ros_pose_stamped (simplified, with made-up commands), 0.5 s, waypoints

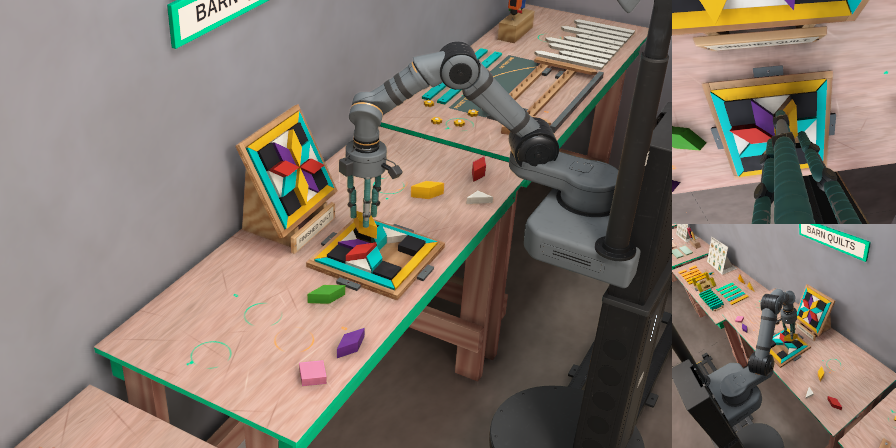R 557 223 102, 0 0 -100, 61 -79 0, 44. Base. Camera -423 1917 1377, 44 -70 -55, -85 -53 0
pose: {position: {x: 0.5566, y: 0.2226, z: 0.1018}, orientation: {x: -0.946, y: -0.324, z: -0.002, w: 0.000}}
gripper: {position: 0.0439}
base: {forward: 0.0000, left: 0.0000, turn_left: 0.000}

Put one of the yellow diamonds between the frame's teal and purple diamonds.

pose: {position: {x: 0.5566, y: 0.2230, z: 0.0969}, orientation: {x: -0.947, y: -0.322, z: -0.002, w: 0.001}}
gripper: {position: 0.0386}
